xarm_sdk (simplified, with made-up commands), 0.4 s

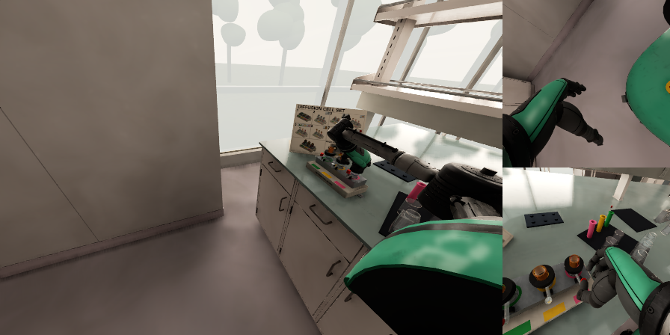R 395 -739 979, 26 -34 -90, -81 -58 -1, 12, tips 18 28 107, 17 66 108, 7 44 74, -10 40 66, -21 39 59. L 131 312 419, -13 16 -98, -99 7 14, 96, tips 15 12 123, 21 -106 124, 4 -106 125, -13 -107 122, -28 -104 102. Base. Head -32 28. Camera 123 -48 1338, 70 -47 -55, -53 -85 5
right.set_servo_cartesian([395.4, -739.5, 979.3, -179.4, -25.2, -54.6])
right.set_gripper_position(104)
right.move_thumb(17.7, 27.9, 106.6)
right.move_index(17.4, 65.6, 107.8)
right.move_middle(6.6, 43.7, 73.7)
right.move_ring(-10.2, 40.3, 65.9)
right.move_little(-21.3, 39.4, 59.2)
left.set_servo_cartesian([131.0, 312.4, 418.7, 171.7, 8.7, -95.1])
left.set_gripper_position(850)
left.move_thumb(15.0, 12.0, 123.1)
left.move_index(21.1, -105.7, 124.2)
left.move_middle(4.0, -106.2, 125.3)
left.move_ring(-12.5, -106.9, 121.5)
left.move_little(-28.1, -104.4, 102.2)
base.move(0.0, 0.0, 0.0)
head.move(-32.0, 28.1)

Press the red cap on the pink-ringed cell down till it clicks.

right.set_servo_cartesian([394.3, -738.8, 986.1, -179.8, -23.2, -54.0])
right.set_gripper_position(57)
right.move_thumb(17.7, 32.9, 106.6)
right.move_index(18.4, 60.6, 107.8)
right.move_middle(6.6, 43.7, 73.8)
right.move_little(-21.0, 39.5, 59.1)
left.set_servo_cartesian([131.1, 312.2, 418.8, 171.7, 8.7, -95.1])
base.move(-0.2, 0.3, 0.0)
